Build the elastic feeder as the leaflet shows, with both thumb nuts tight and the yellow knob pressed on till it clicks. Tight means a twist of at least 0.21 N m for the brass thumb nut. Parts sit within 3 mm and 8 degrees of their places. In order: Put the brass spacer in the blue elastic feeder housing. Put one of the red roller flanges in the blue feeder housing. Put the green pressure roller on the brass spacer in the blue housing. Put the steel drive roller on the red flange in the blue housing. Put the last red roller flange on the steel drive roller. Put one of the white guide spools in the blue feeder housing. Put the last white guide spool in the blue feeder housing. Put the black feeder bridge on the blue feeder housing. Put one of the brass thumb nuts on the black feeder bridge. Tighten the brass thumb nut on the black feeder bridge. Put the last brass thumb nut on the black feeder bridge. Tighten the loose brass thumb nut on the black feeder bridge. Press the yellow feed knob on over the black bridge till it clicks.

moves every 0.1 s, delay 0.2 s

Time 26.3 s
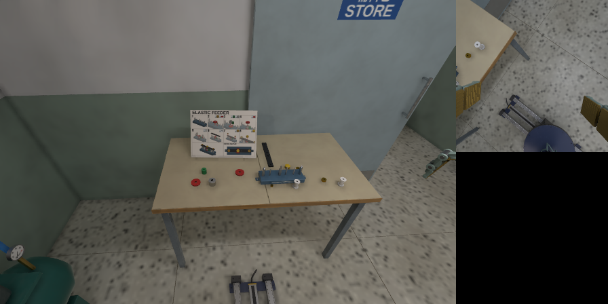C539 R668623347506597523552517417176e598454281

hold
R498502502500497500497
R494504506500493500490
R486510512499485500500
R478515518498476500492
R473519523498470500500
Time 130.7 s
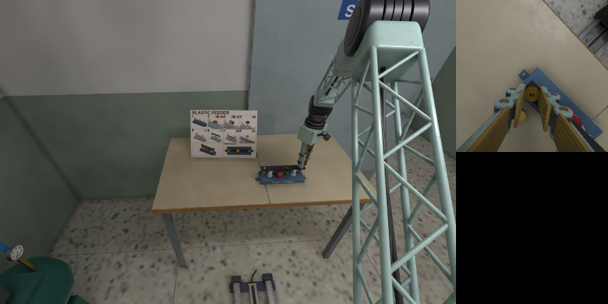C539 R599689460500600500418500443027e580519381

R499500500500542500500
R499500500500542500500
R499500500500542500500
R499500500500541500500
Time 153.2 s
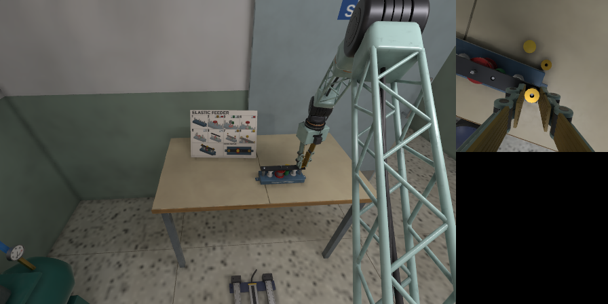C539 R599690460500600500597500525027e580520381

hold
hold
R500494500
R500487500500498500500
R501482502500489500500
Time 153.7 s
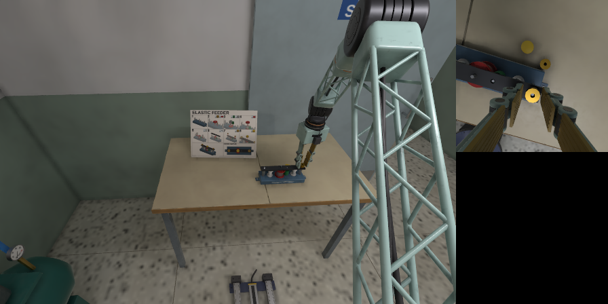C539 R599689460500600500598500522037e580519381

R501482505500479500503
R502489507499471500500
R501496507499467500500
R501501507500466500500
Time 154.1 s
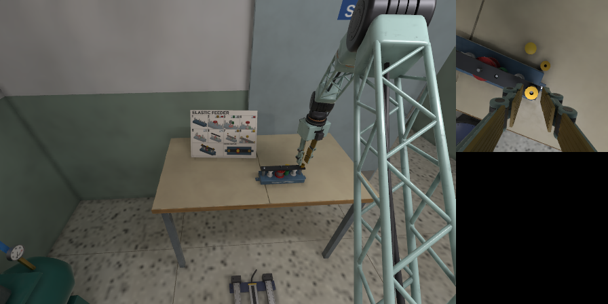C539 R599683461500600501593500537037e579516379

R501501507500467500500
R502500507500467500500
R502501508500466500503
R502500508500466500500
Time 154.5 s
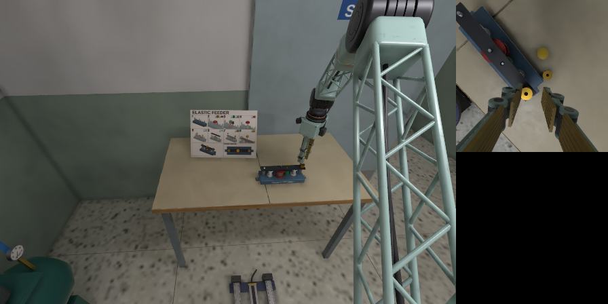C539 R600682464500600500565500576040e580517380

R501500507500466500500
R501501507501466500500
R501501507501467500500
R501500507500467500500
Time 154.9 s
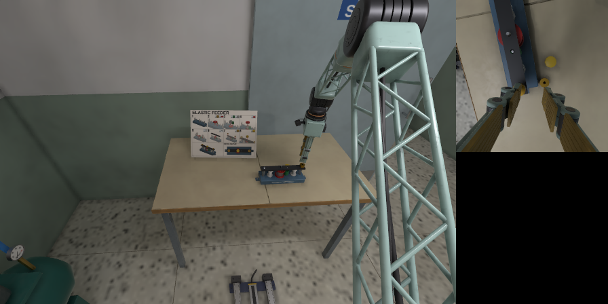C539 R601682467500600499520501598043e580520381

R501501508500467500503
R502500508500467500500
R502500507500466500504
R501501507501466500500
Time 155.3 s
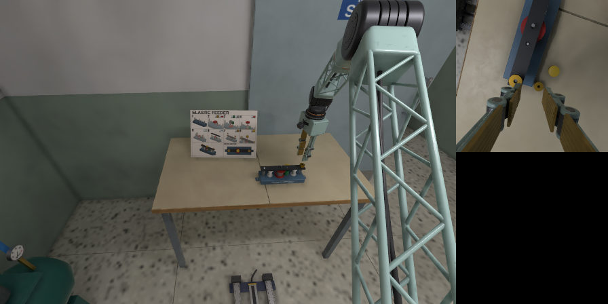C539 R601682470500600500471500596043e580522382

R501505508501467500500
R501514507500469500500
R501525506500472500500
R501532504501481500500
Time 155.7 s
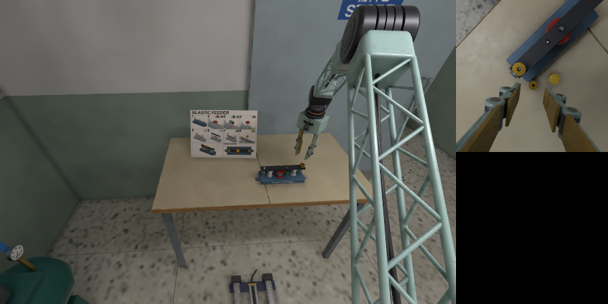C539 R602683474500600500429500570047e580525384

R501533502501489500500
R500528501
R500519500
R500508500
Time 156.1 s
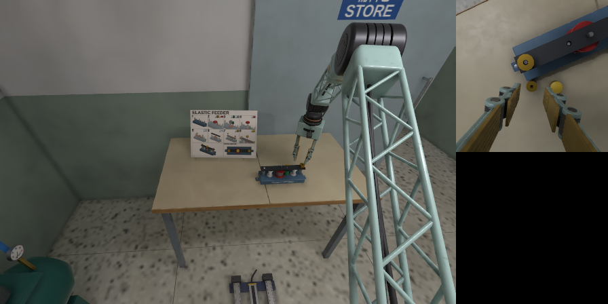C539 R602695475500600499411500545047e581534389

hold
hold
hold
R500505500
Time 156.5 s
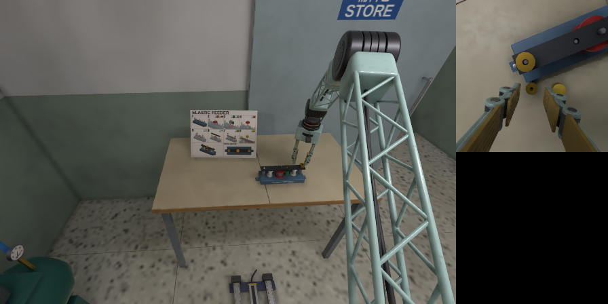C539 R602700475500600500411500545047e582537390

R500511500
R500520500
R500524500
R500522501
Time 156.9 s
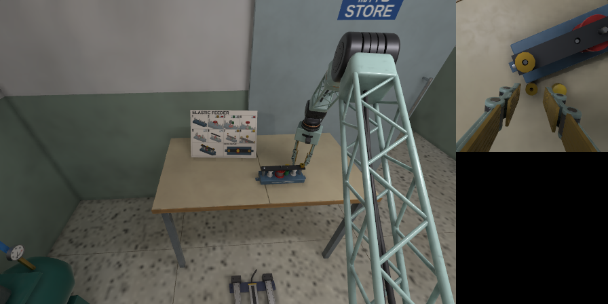C539 R602702475500600500411500545047e582538391

R501515501
R500507500
hold
R500499500
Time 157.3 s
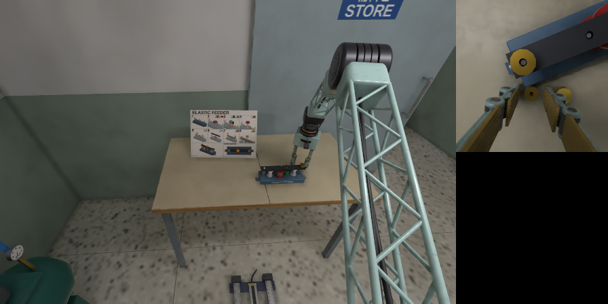C539 R602711476500600499411500545047e583545393

R500499500501500500460
R500500500500500500460
R500500500500500500460
R500501501500500500460
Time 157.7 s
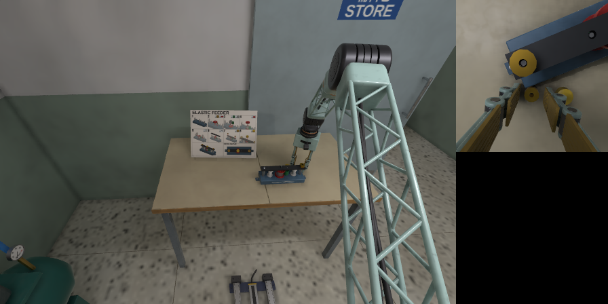C539 R602711475500600500411500545047e583544393

hold
hold
hold
hold
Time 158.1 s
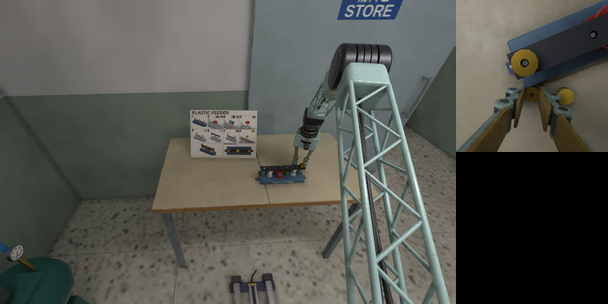C539 R603711476500600500411500545026e583545393

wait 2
R499494500
R499486500
R498472500
R496461500500498500500
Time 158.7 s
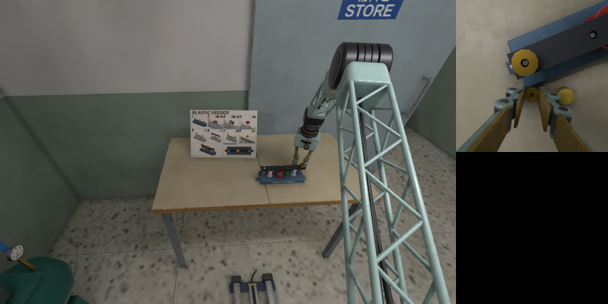C539 R603710475500600500411500545026e583544393

R491451497499492500500
R486449495498485501500
R478462492498477501500
R472477490498470500500
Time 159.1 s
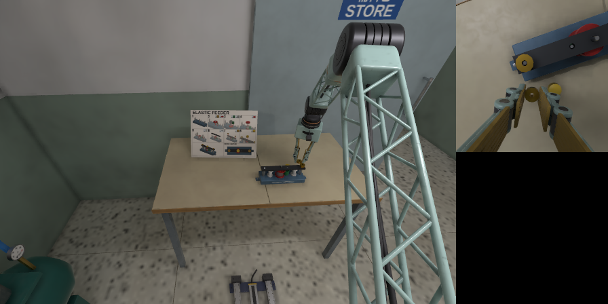C539 R599691475500600502406500534026e579529387

R469490490499467500500
R468495489499466500500
R469497490499467500500
R469498490499467501500
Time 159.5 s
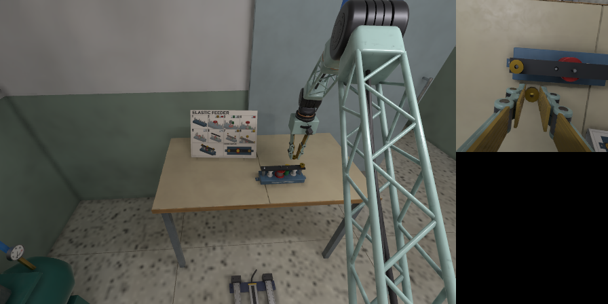C539 R589684471501600501400501495026e573522384

R469498489499467501500
R469498489499467501500
R469497490499467500500
R469498490499467500500
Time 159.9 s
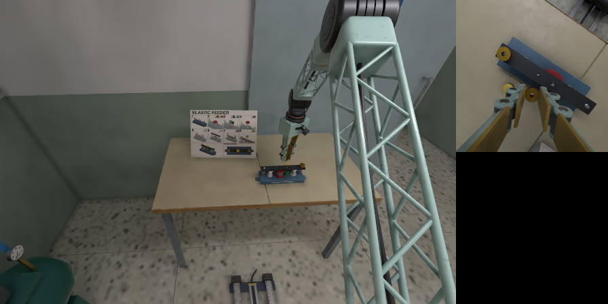C539 R576684467500600501414501448026e565517382

R469499489499467501500
R469498489500467501500
R469498490500467501500
R469497489499468500500
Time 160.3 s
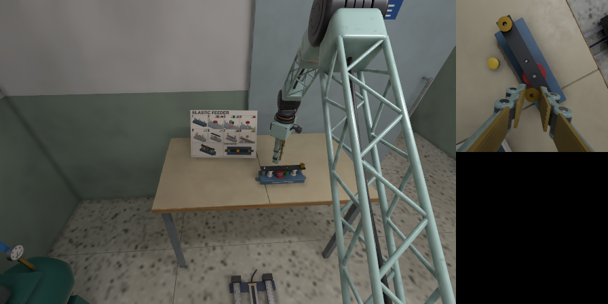C539 R562683462501600501449501414026e557514381

R471500490499469500500
R474502491499472501500
R484507495499482501500
R493510498500492501500
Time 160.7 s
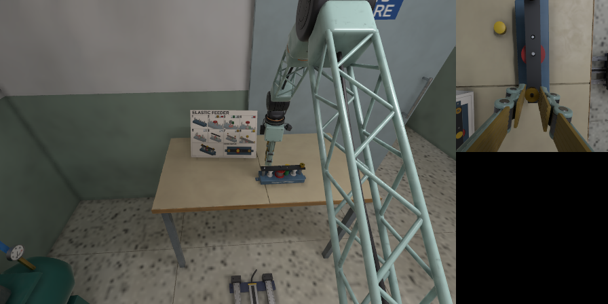C539 R550682458501600501494501400026e549510379

R498508500500498501500
R500503500
hold
hold
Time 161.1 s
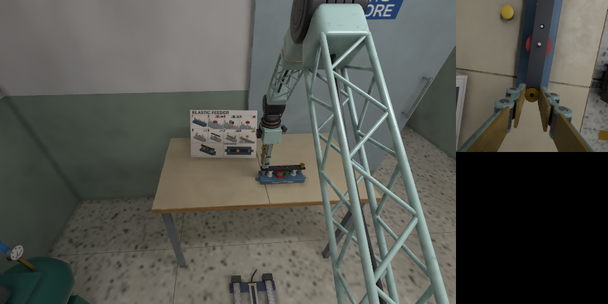C539 R546685457500600500506500400026e547512380

hold
R501501499
R503503499
R502504500
R501505500
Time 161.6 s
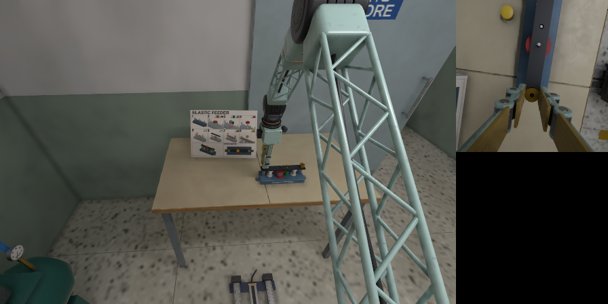C539 R547686457500600500506500400026e547512380

R500506500
R500505500
R500503500
R500500500
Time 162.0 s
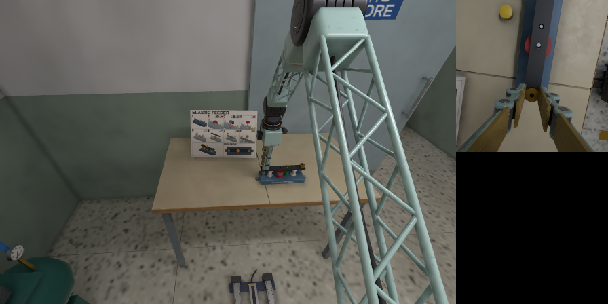C539 R547688457500600500506500400026e547513381

hold
hold
hold
hold
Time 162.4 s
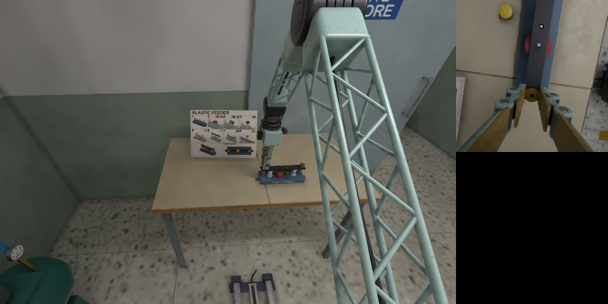C539 R547688457500600500506500400026e547513381

hold
R500500500500517500500
R500501499500534500500
R500501499500541500500
R500501499500541500500
R500501499500541500500
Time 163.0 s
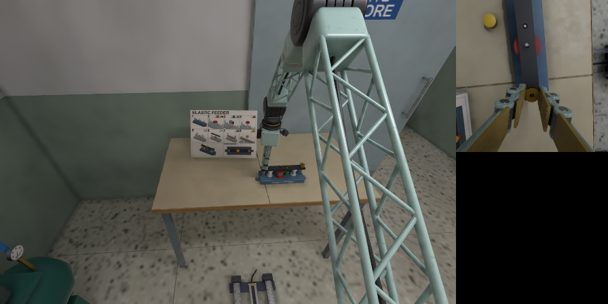C539 R547688457500600500474500403026e547513381

R500501499500541500500
R499501499500541500500
R499501499500541500500
R499501499500541500500
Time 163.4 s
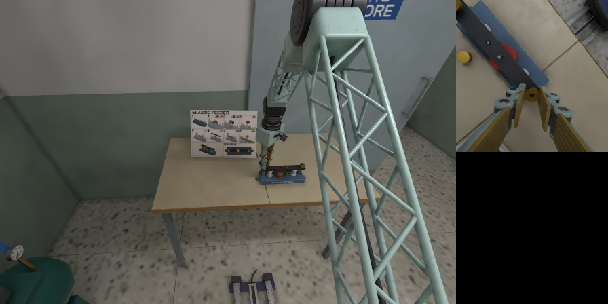C539 R547688457500600500424500435026e547513381

R499501499500541500500
R499501499500541500500
R499501499500541500500
R499501500500541500500
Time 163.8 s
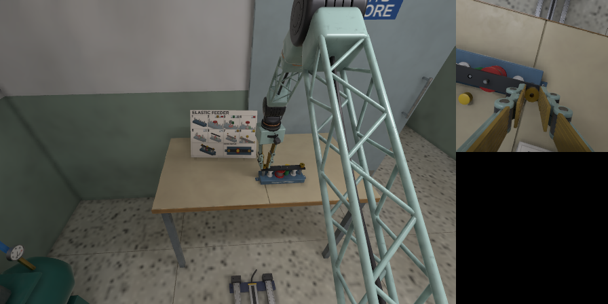C539 R547688457500600500400500491026e547513381

R499501500500541500500
R499501500500541500500
R499501500500541501500
R499501500500541500500
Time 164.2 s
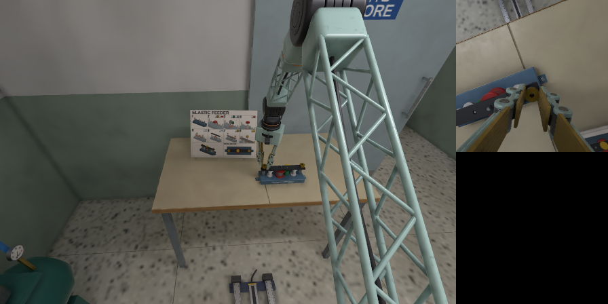C539 R547688457500600500413500549026e547513381

R499501500500541500500
R498501500500541501500
R499501500500541501500
R499501501500541500500
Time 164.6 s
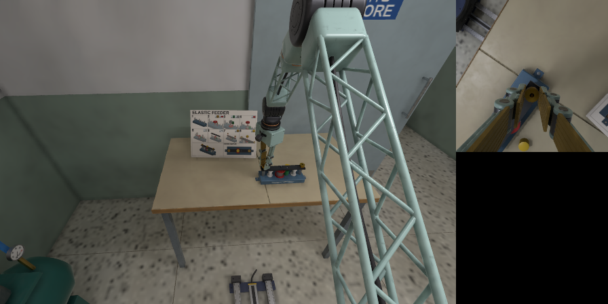C539 R547688457501600500457500590026e547513381

R499501501500541500500
R499501501501541501500
R499501501501541501500
R499501501500541501500
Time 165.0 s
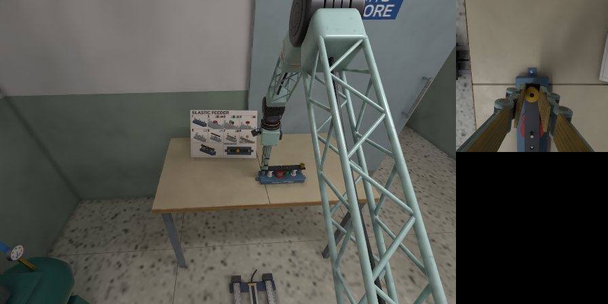C539 R547688457500600500524500597026e547514381

R499501501500541500500
R499501501501541500500
R500501501501541501500
R500501501500541501500
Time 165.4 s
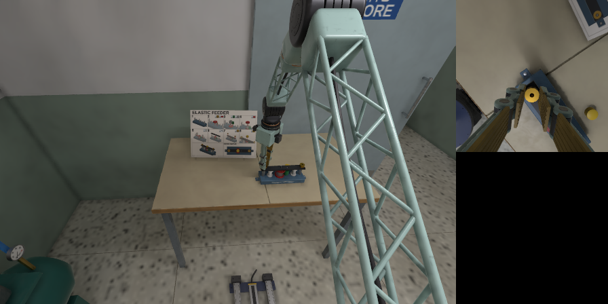C539 R547688457500600500569500572026e547514381

R500501501500538500500
R499501501500524500500
hold
hold
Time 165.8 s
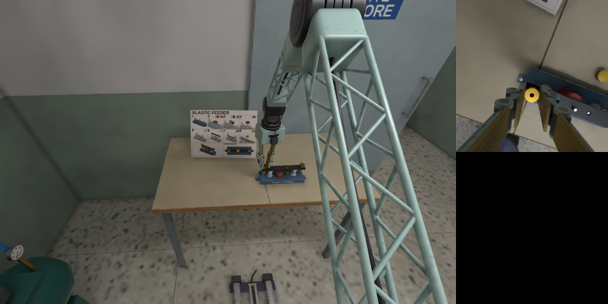C539 R547688457500600500597500524026e547514381

hold
R500500500500500500500
hold
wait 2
R500500500500500500514
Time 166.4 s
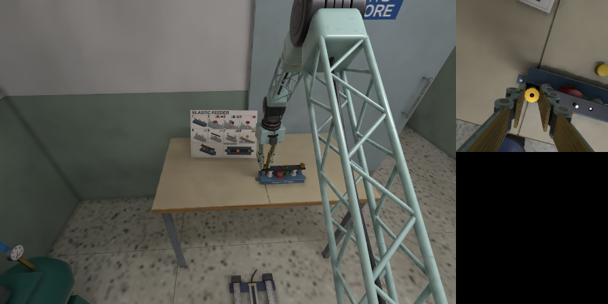C539 R547688457500600500598500520026e547514381

R500500500500500500511
hold
hold
R500500500500494500500
R500501500500479500500
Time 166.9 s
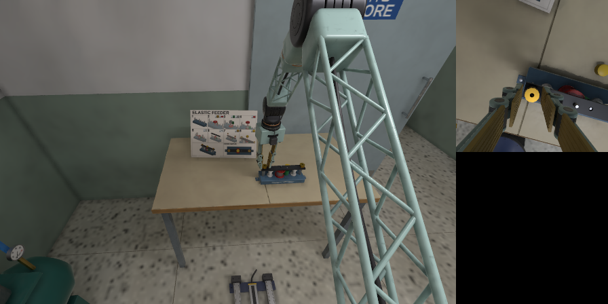C539 R547688457500600500598500520037e547514381

R499501499500466500500
R499501499500460500500
R500500500500459500500
R501500500500458500500
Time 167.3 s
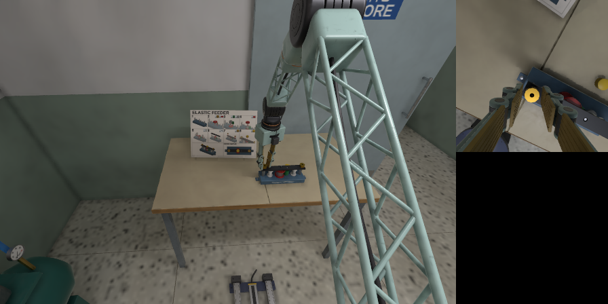C539 R547688457500600500589500546037e547514381

R500500500500458501500
R500499500500457501500
R500500500500458500500
R500500500500458500500
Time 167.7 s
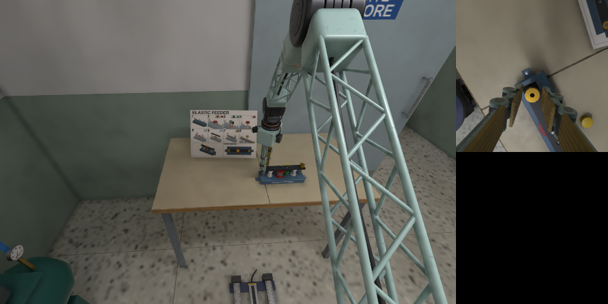C539 R547688457500600500546500589037e547514381

R500500500500458500500
R501500500500458500500
R500500500500458500500
R500500500500458500500
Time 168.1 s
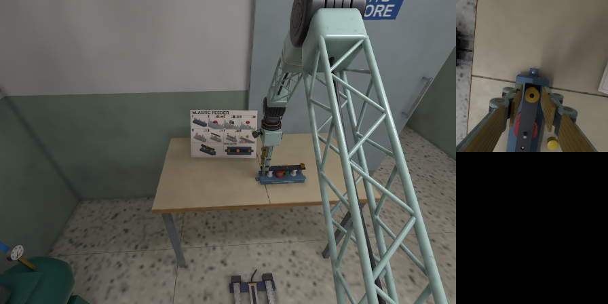C539 R547688457500600500485500599037e547514381

R500500500500458500500
R500500500500458500500
R500500500500458500500
R500500500500458500500
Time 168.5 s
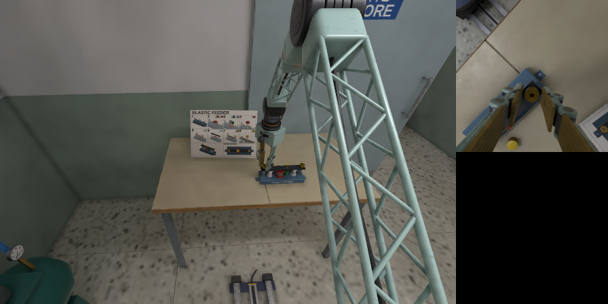C539 R547688457500600500430500571037e547514381

R500500500500458500500
R500500500500458500500
R500500500500458500500
R500500500500458500500
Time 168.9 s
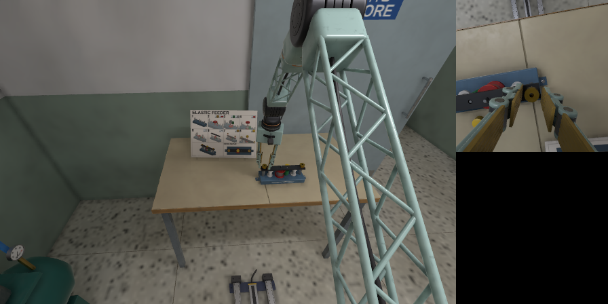C539 R547688457500600500401500517037e547514381

R500500500500458500500
R500500500500458500500
R500500500500458500500
R500500500500458500500
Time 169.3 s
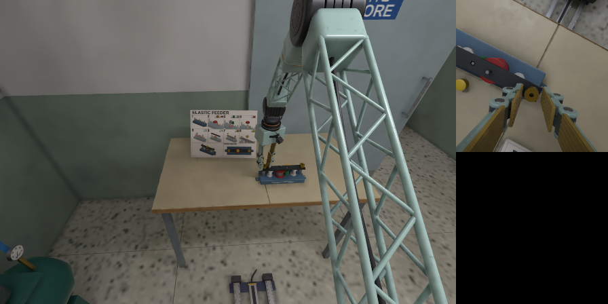C539 R547688457500600500410500456037e547514381

R500500500500458500500
R500500500500458500500
R500500500500458500500
R500500500500458500500
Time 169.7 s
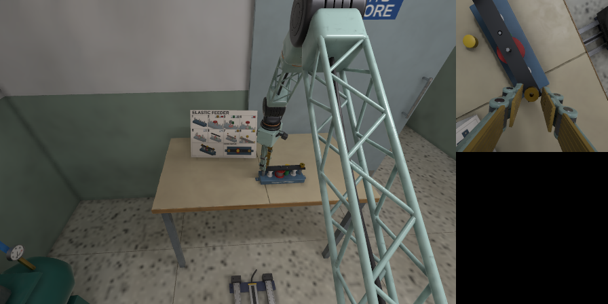C539 R547688457500600500453500412037e547514381

R500500500500458500500
R500500500500458500500
R500500500500458500500
R500500500500458500500
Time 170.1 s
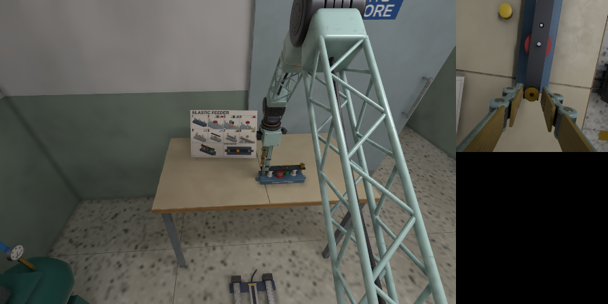C539 R547688457500600500521500402037e547514381

R500500501500458500500
R500500500500461500463
R500500500500477501500
R500500500500492501500
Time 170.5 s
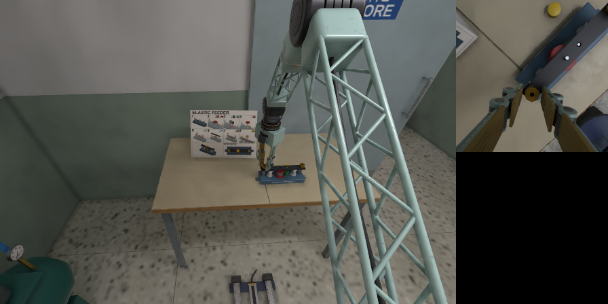C539 R547688457500600500569500428037e547514381

hold
hold
hold
hold
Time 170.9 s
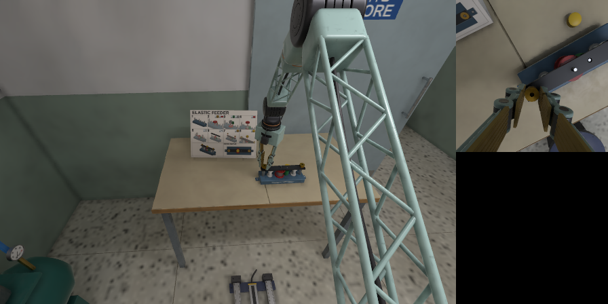C539 R547688457500600500583500444027e547514381

hold
R500500500500518500500
R499500500500535500500
R499500500500542500500
R500500500500542500500
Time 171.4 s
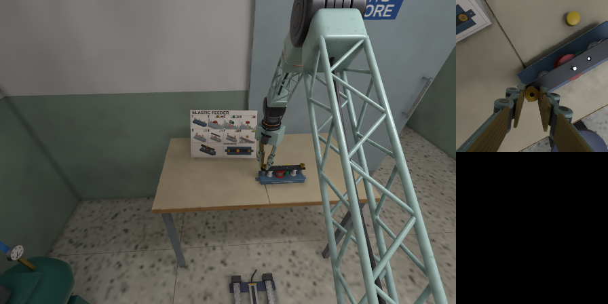C539 R547688457500600500577500436027e547514381

R500500500500543500500
R500500500500543500500
R499500500500542500500
R500500500500542500500
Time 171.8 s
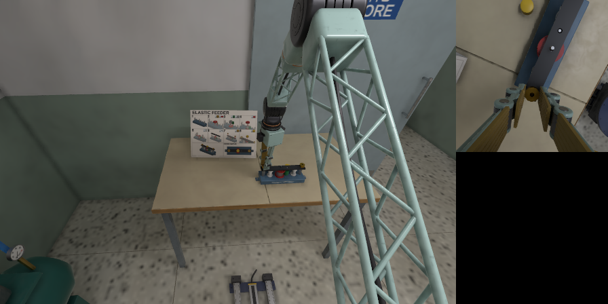C539 R547688457500600500525500403027e547514381

R500500500500542500500
R500500500500542500500
R500500500500542500500
R500500500500542500500
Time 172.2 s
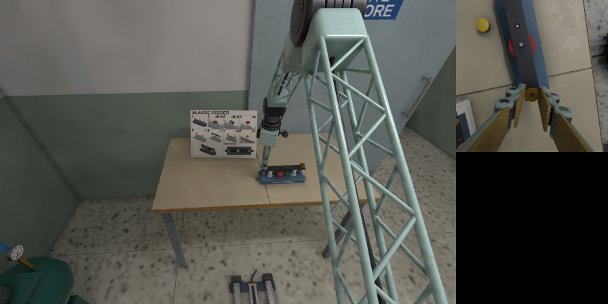C539 R547688457500600500463500407027e547514381

R500500500500543500500
R499500500500542500500
R499500500500542500500
R499500500500543500500
